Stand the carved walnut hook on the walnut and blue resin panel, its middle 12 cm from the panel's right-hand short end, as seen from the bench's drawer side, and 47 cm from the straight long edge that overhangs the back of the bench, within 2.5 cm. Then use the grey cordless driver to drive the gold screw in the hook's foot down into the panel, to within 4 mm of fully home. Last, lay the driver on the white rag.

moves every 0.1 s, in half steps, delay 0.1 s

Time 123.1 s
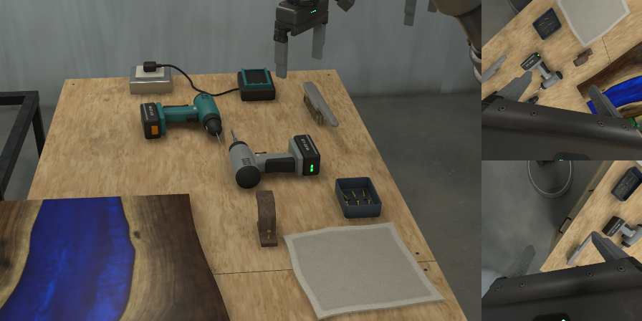C532 R607630620500600500436500423110e674550642 L531630549500600500436500423110e577562505

hold
L498508496502504501500
L494524491505508503500e502506475
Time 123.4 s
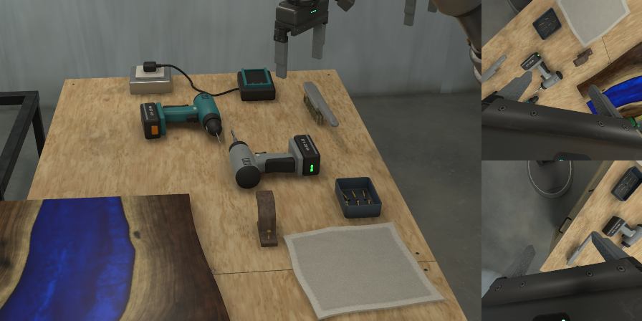C532 R607630620500600500436500423110e674550642 L531630549500600500436500423110e577562505

L486550478511518505500e496526445
L477576465518528510500e484554412
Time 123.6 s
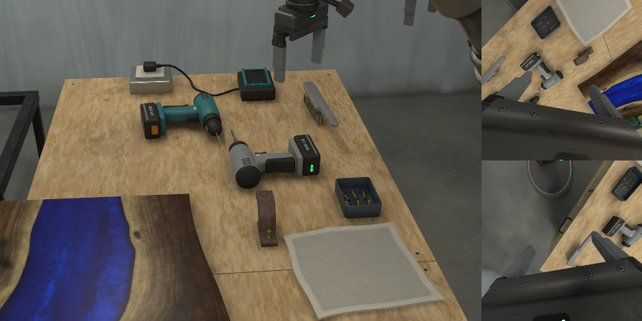C532 R607630620500600500436500423110e674550642 L531633548499600502433501426110e577562503

L471598457522534510500
L469608453525538512500
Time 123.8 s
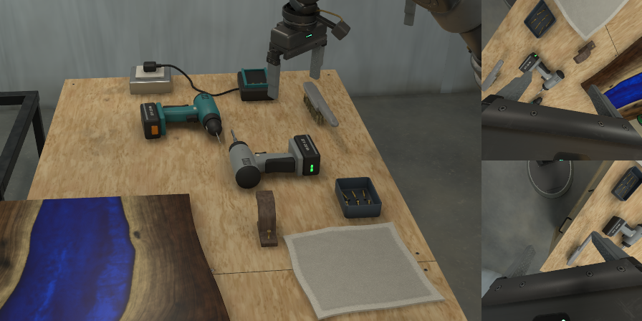C532 R608630621500600500436500423110e674550642 L528641545496600509425503434110e576567495

L469612453525540512500
L471612454524540514500
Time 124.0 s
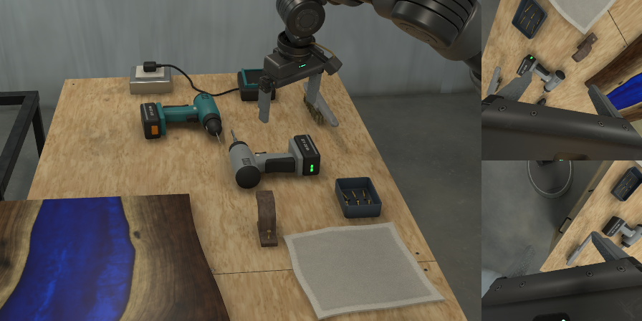C532 R607630620500600500436500423110e674550642 L525652539494598518417505445110e573577484

L473608455524538514500
L473608455524540514500
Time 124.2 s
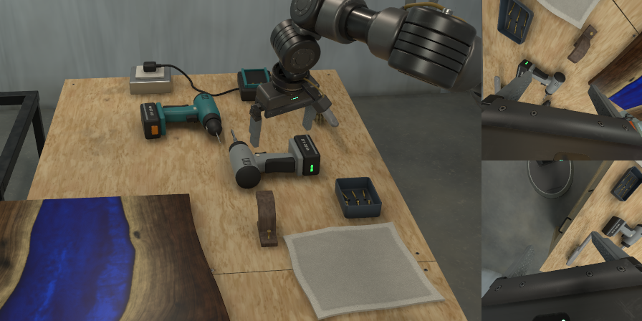C532 R607630620500600500436500423110e674550642 L522664535493596528410506457110e571589474

L474606453523538513500
L474604456523538513500e508610452
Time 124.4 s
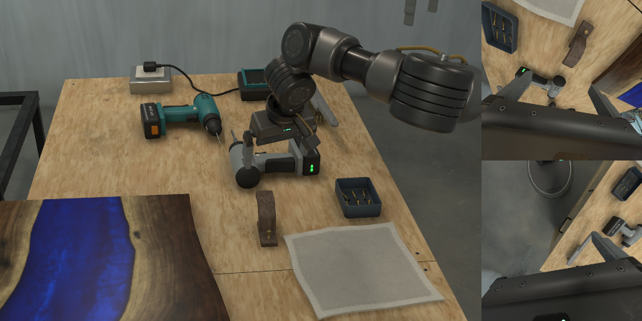C532 R607630620500600500436500423110e674550642 L519674530493593537405505470110e571603465

L477586465518532512500e509568472
L485558476512522508500
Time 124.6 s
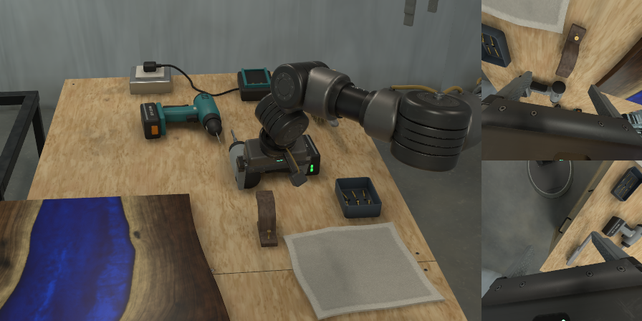C532 R607630620500600500436500423110e674550642 L516685526495589546401503483110e571615460

L496532485507512504500
L500512493
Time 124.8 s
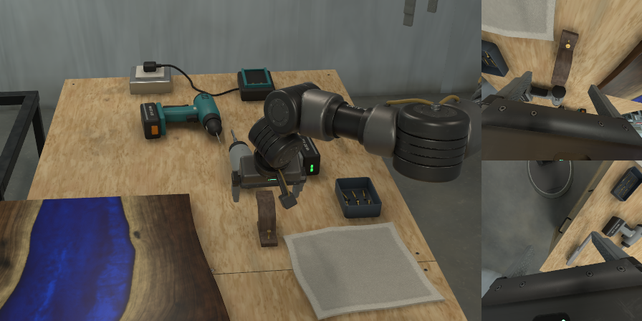C532 R607630620500600500436500423110e674550642 L515690524496587549400501490110e572619459

hold
hold
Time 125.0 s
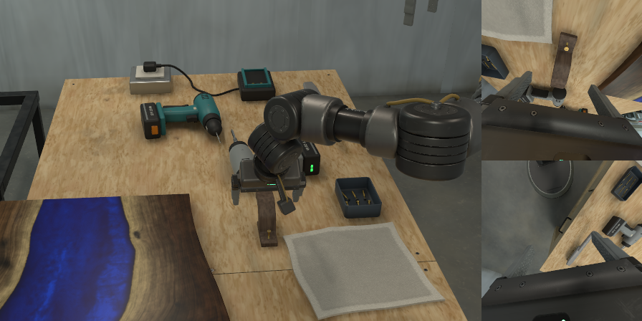C532 R607630620500600500436500423110e674550642 L515691524496587550400500491110e572619458

L500500500
L501504503500500500460
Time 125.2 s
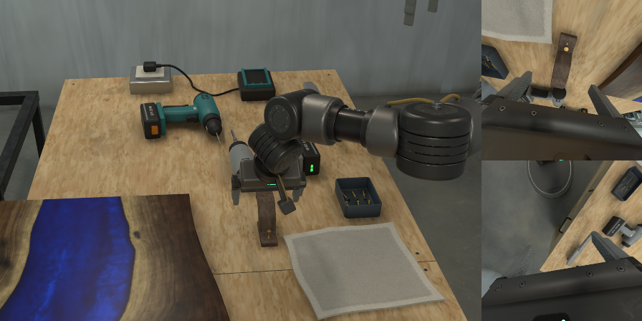C532 R607630620500600500436500423110e674550642 L515691523496587550400500491110e572619458

L503522509
L504544515
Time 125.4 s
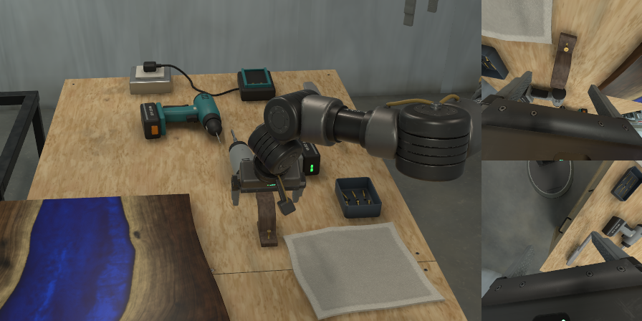C532 R607630620500600500436500423110e674550642 L515691524496587550400500491110e572619458

L504564519
L503570521
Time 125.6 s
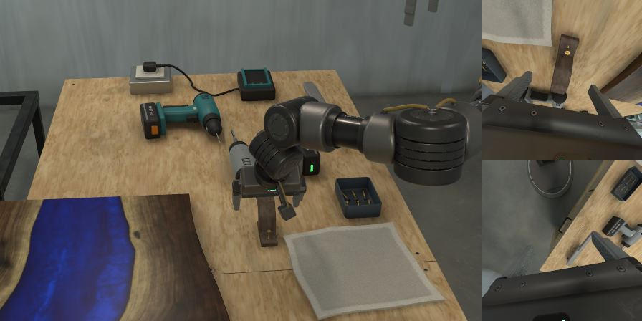C532 R607630620500600500436500423110e674550642 L516696525496587550400500491110e571621458

R500500500 L500556517
L501534510
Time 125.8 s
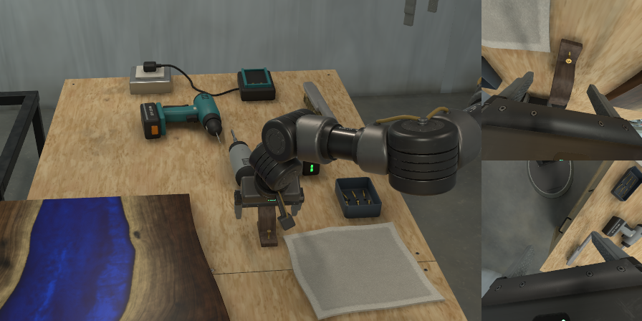C532 R607630620500600500436500423110e674550642 L516704527496587550400500491097e570626459

L501514506
hold
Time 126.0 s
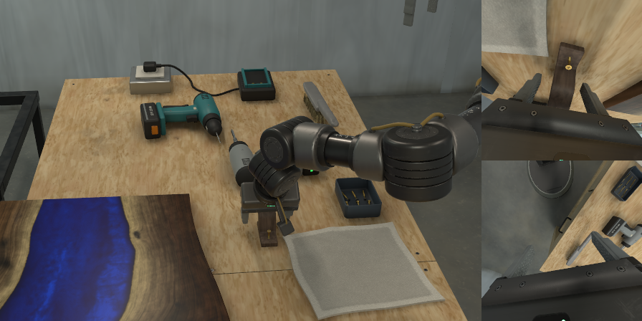C532 R607630620500600500436500423110e674550642 L516707528496587550400500491070e569629460

hold
hold
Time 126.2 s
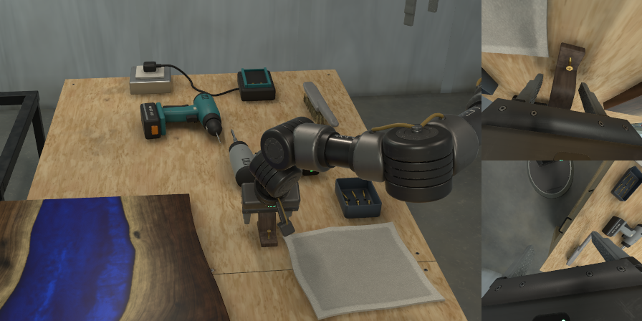C532 R607630620500600500436500423110e674550642 L516707528496587550400500491070e569629460

hold
hold
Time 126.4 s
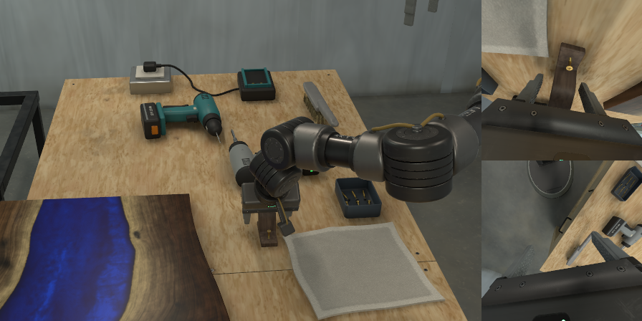C532 R607630620500600500436500423110e674550642 L516707528496587550400500491070e569629460

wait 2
L500498500500500500460
L500500500500500500460
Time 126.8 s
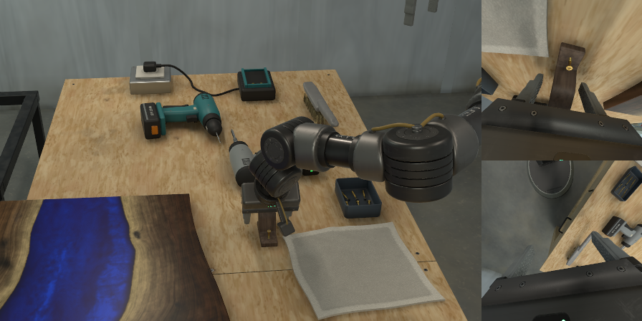C532 R607630620500600500436500423110e674550642 L516707528496587550400500491070e569629460

L500500500500500500460
L502500501500500500460
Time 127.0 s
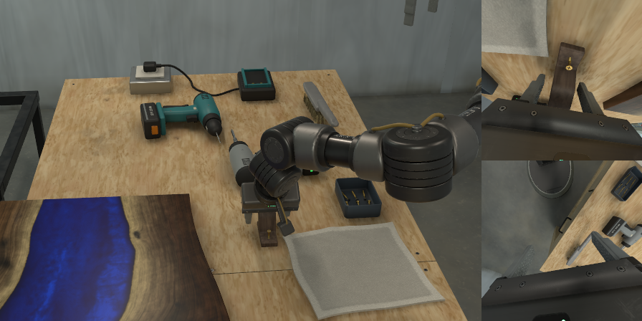C532 R607630620500600500436500423110e674550642 L516707528496587550400500491056e569629460

L502498501500500500460
L502498501500500500466
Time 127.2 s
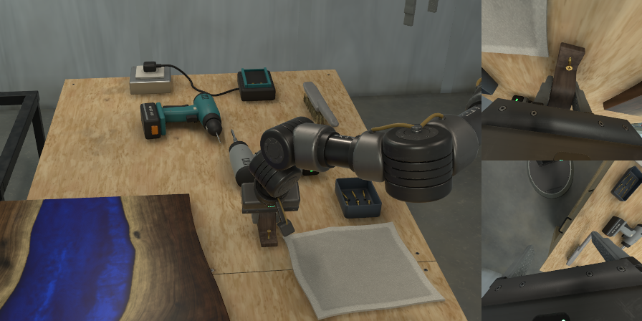C532 R607630620500600500436500423110e674550642 L516707529496587550400500491033e569629460

L500500500
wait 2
L500498500
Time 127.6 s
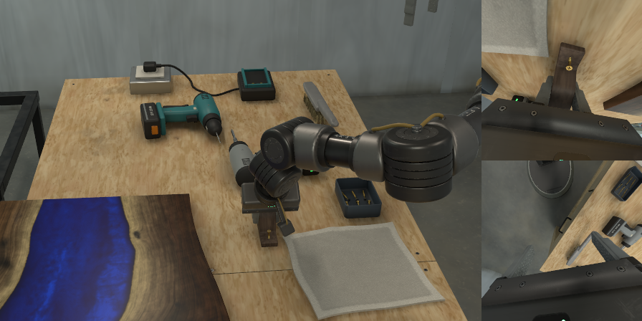C532 R607630620500600500436500423110e674550642 L516707528496587550400500491033e569629460

L500488500
L500474500
L498452499499498502500
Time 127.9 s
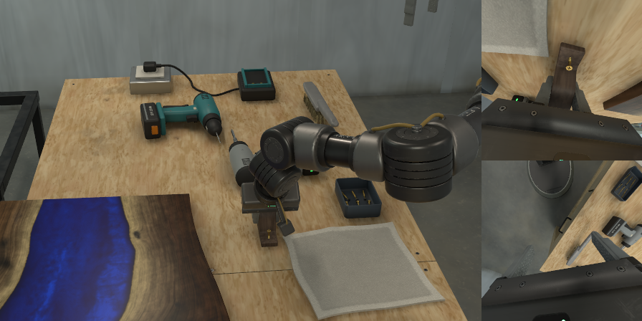C532 R607630620500600500436500423110e674550642 L516706528496587550400500491033e569629460

L491436499500494500500
L471442497500484500500
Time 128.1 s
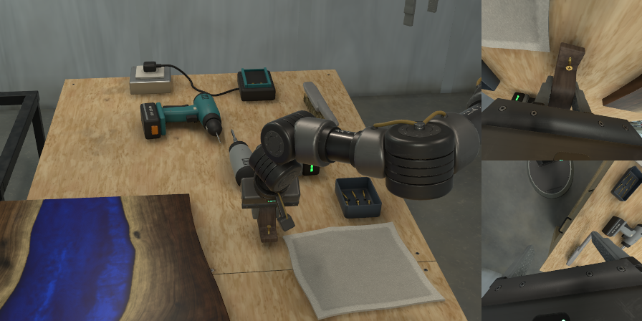C532 R607630620500600500436500423110e674550642 L515702528495587550400500491033e569627459

L446460495503472499500
L416480492504458501500
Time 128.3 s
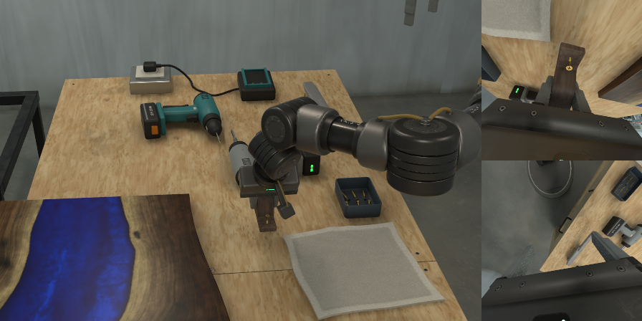C532 R608630620500600500436500423110e674550642 L513696528493587549401500486033e569626459

L397494488504448501500e466590533
L389502486503444499500e459586547
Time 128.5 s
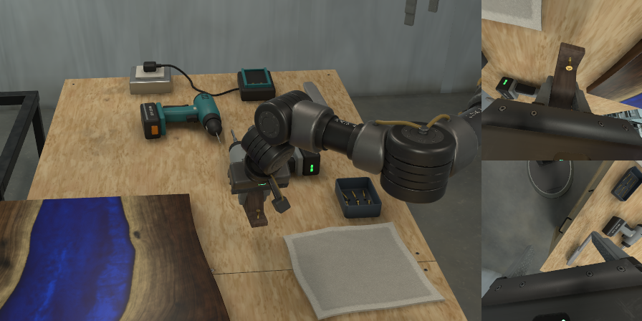C532 R608630620500600500436500423110e674550642 L506693527486586549404500473033e568631461

L386504486501444498500e454556558
L388500487498442499500e454526561
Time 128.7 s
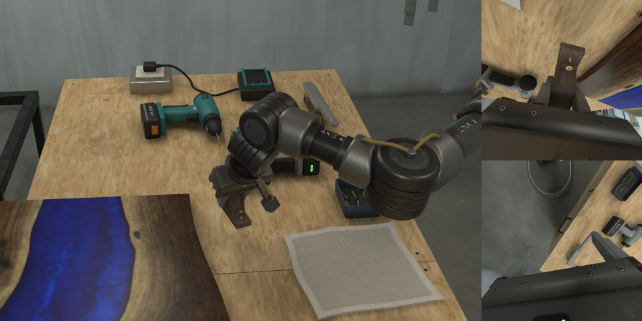C532 R607630620500600500436500423110e674550642 L495693525478585547411501455033e564641465

L391498487496442499500e452512567
L395500484496444499500e452504571
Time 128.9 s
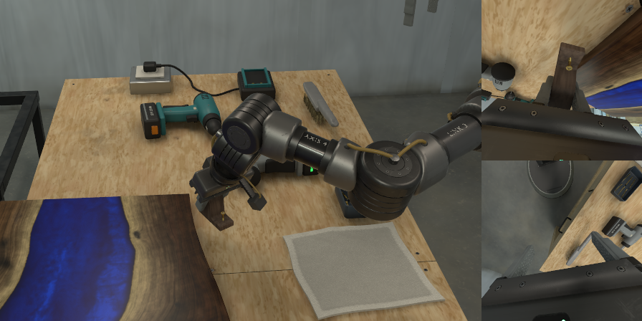C532 R607630620500600500436500423110e674550642 L483694524470585543421503439033e559644471

L405504484496448499500e455498571
L425512486494458501500e468498555
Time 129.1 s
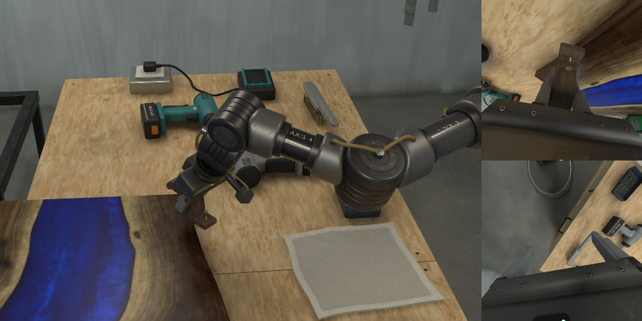C532 R607630620500600500436500423110e674550642 L476693523465586537430502428033e554645479

L452518489494472501500
L476524493496486502500
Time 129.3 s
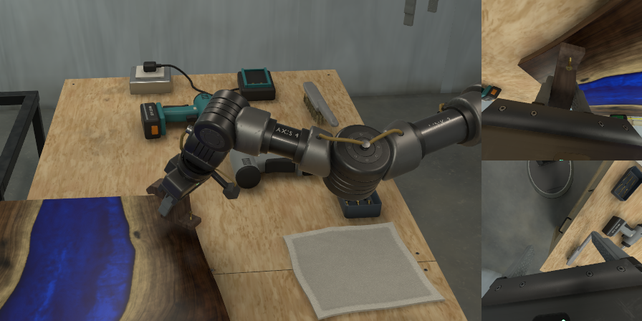C532 R607630620500600500436500423110e674550642 L465695521459587528446502416033e550644485

L491526496
L498522499
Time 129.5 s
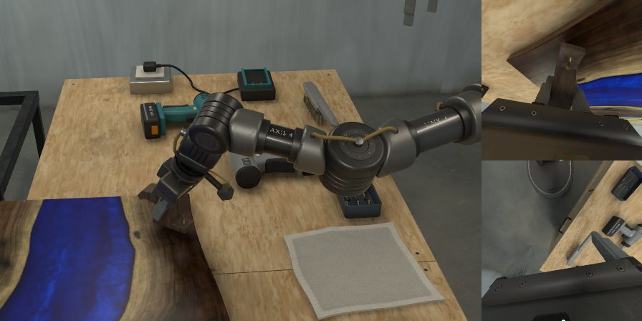C532 R607630620500600500436500423110e674550642 L462697521457587525451500413033e549645487

L500516500500500500500
hold
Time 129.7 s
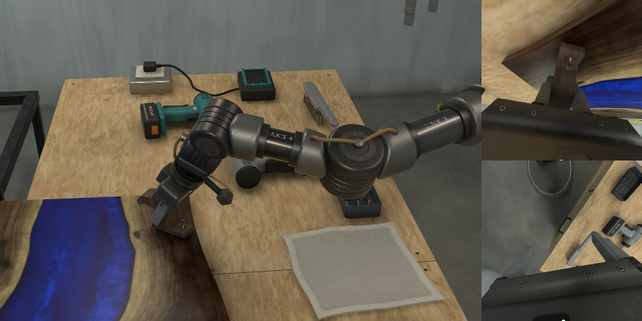C532 R607630620500600500436500423110e674550642 L462700521457587524451500413033e549646487

hold
hold
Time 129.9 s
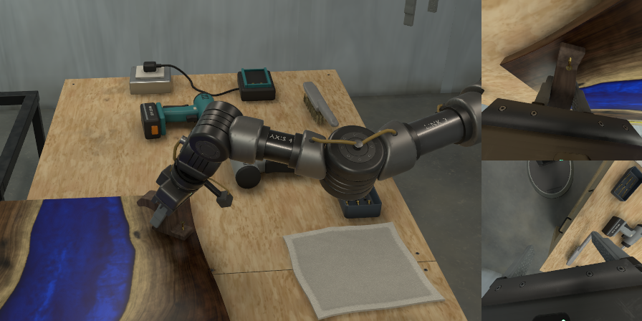C532 R607630620500600500436500423110e674550642 L462700520457587524451500413033e549646487

L502500501500500500540
L502500501500500500540
L502500501500500500540
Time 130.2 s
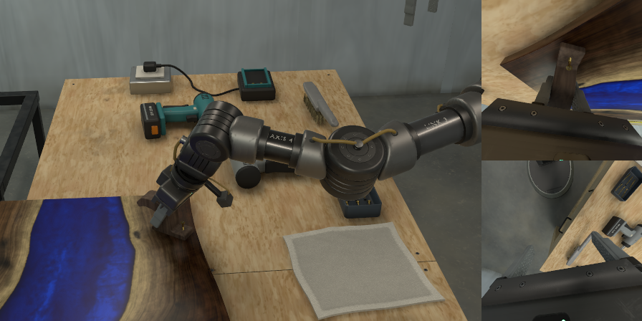C532 R607630620500600500436500423110e674550642 L462700521457587524451500413033e549646487

L500500500500500500540
L500500500500500500540
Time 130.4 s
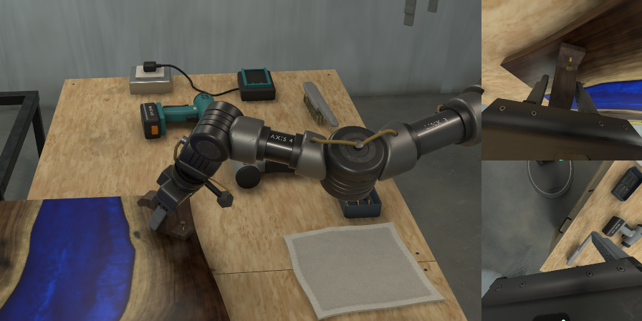C532 R607630620500600500436500423110e674550642 L462701521457587524451500413057e549647487

L500500500500500500526
hold
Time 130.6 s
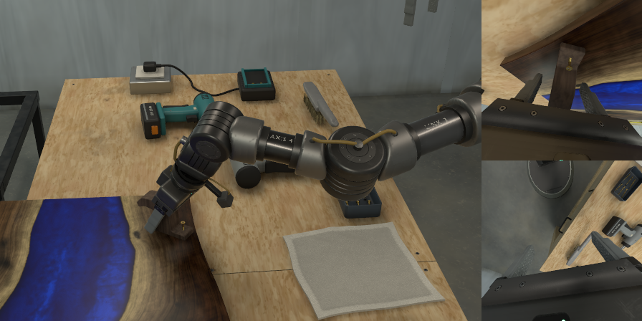C532 R607630620500600500436500423110e674550642 L462701521457587524451500413078e549647487

hold
L503490499
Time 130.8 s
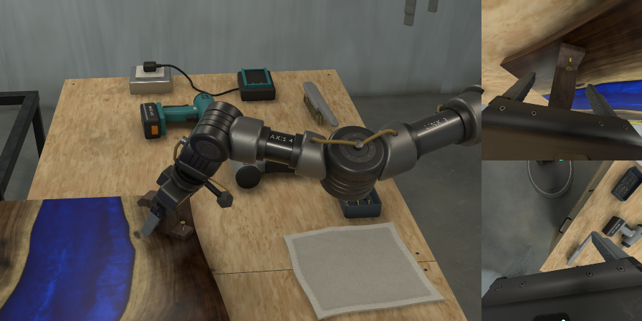C532 R607630620500600500436500423110e674550642 L462701521457587524451500413097e549647487

L507476497
L513454495
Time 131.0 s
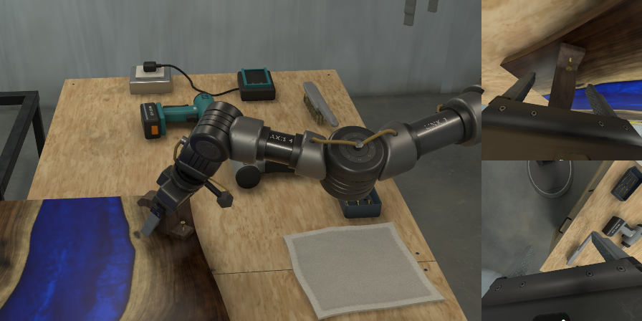C532 R607630620500600500436500423110e674550642 L462700521457587524451500413097e549646487

L521428495
L529426510502496494500e500458493
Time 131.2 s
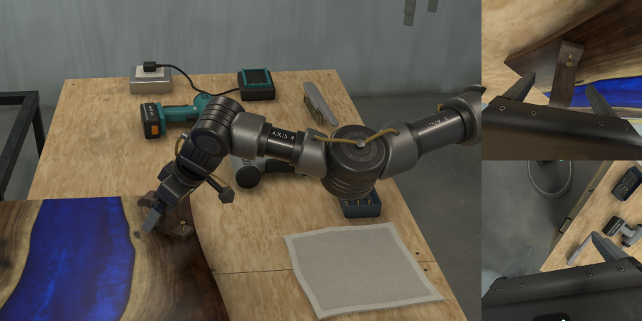C532 R607630620500600500436500423110e674550642 L463696520457587524451500413097e550645486

L537444542506490487500e493460507
L545476576508484477500e484462528
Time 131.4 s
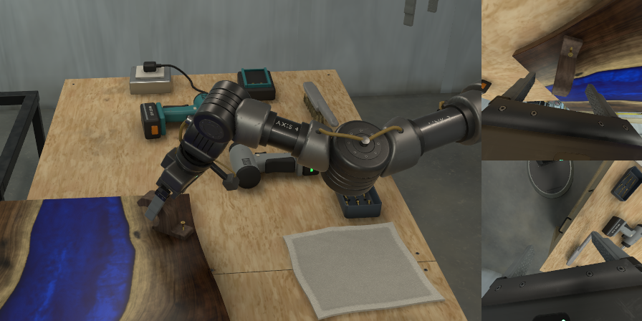C532 R607630620500600500436500423110e674550642 L466689520457587524452501412097e550641484

Re500502500 L554502606510478471500e477462545
L561512623507476464500e475454558
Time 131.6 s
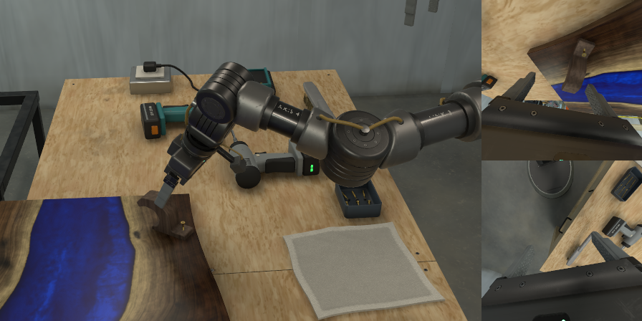C532 R608630620500600500436500423110e674550642 L470685527462589525457507410097e549638486

L571514623505474460500e475444570
L581508620502472458500e474436581
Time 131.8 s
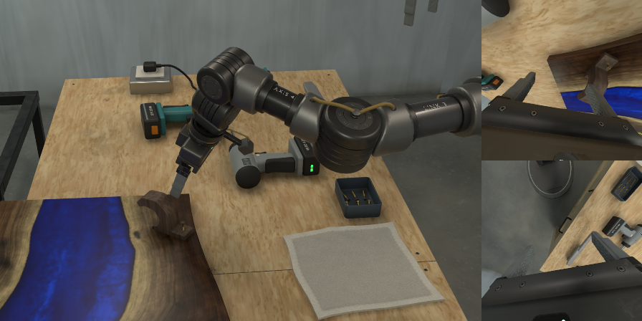C532 R607630620500600500436500423110e674550642 L476687539470592525466514407097e546633492

L589506611495470458500e479438585
L597504606489470456500e483438597
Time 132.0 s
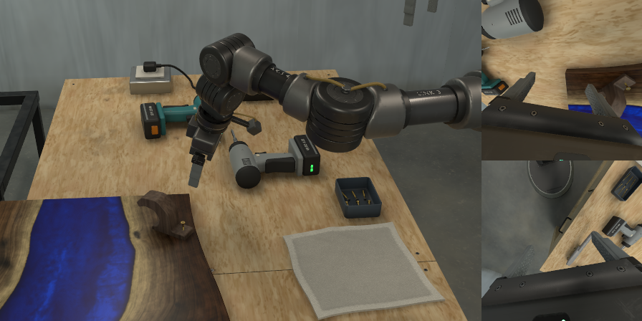C532 R607630620500600500436500423110e674550642 L483688551482595524477519405097e544627499

L602506600485470454500e487442609
L605512595482470454500e491452617
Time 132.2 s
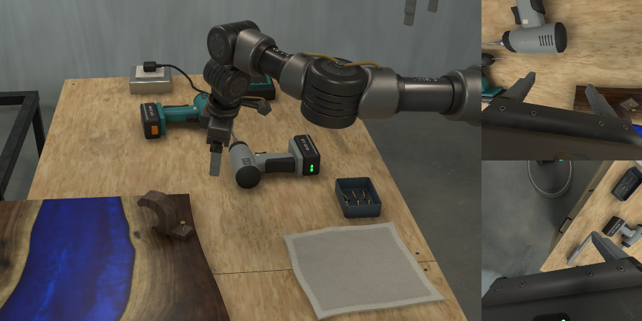C532 R607629620500600500436500423110e674550642 L493688562493598519490518402097e542621509

L605516590480472455500e498466614
L592516574482476462500e500480604
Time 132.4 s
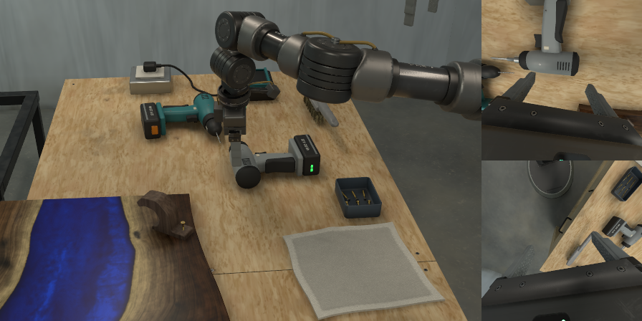C532 R607630620500600500436500423110e674550642 L503689572507599513503513401097e541616520

L571514553486482471500e503492574
L542510531491488482500e503500546
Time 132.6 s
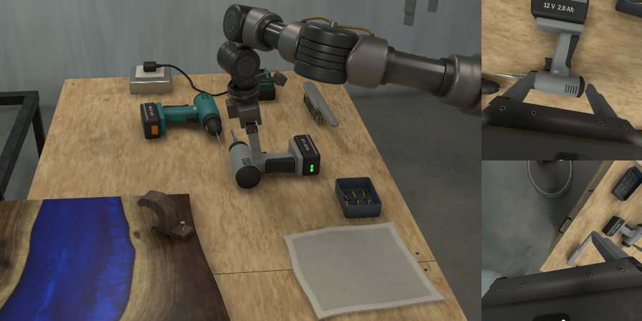C532 R607630620500600500436500423110e674550642 L513690580520598508513505401097e541613530

L518504512
hold
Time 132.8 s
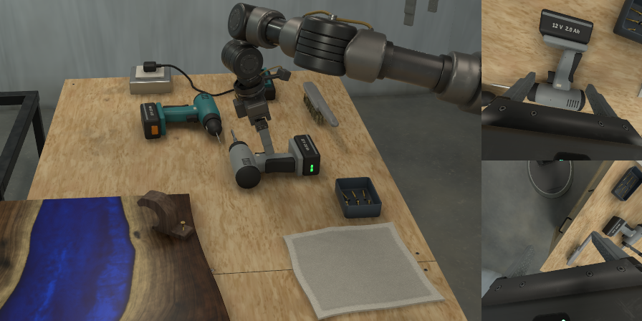C532 R607630620500600500436500423110e674550642 L518691583526596505518500402097e541613536

hold
hold
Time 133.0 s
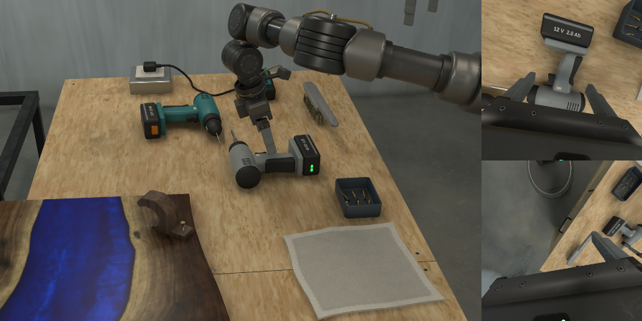C532 R607630620500600500436500423110e674550642 L518692584527596505518500402097e541613537

L500516500500500500494e499502497
L500534500e499508494
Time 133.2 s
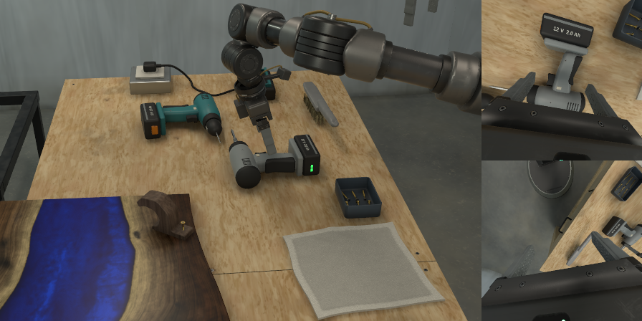C532 R607630620500600500436500423110e674550642 L518692584527596505518500402097e541613537

L501556498e495524497
L499568497502500501500e492538497
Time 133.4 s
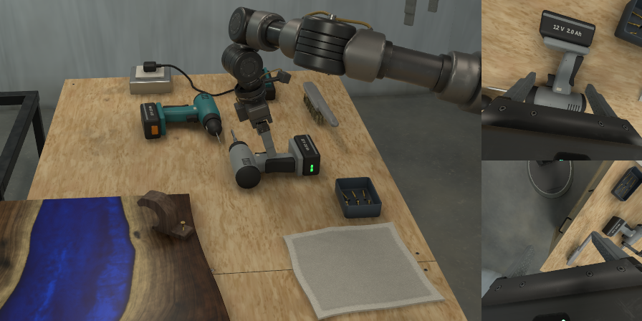C532 R607630620500600500436500423110e674550642 L518695584527596505518500402091e541614537

L498568499e493536496
L498556499e495530497
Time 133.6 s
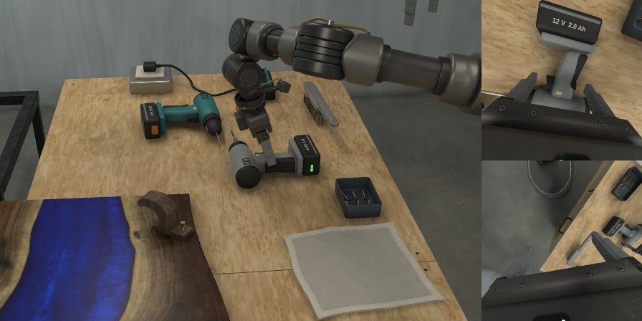C532 R607630620500600500436500423110e674550642 L518701583527596505518500402091e540617536

L500538500e497522501
L502524501e497518501
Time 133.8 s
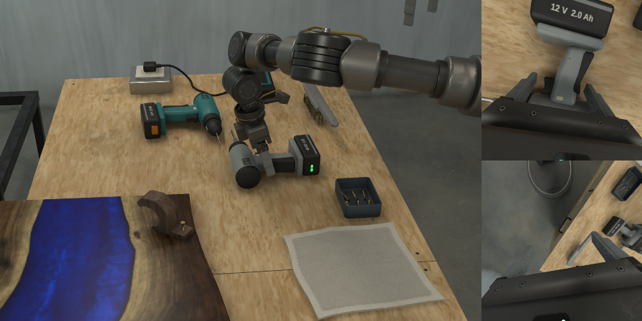C532 R607630620500600500436500423110e674550642 L518708583527596505518500402091e540620536

L502512501499500502500
hold
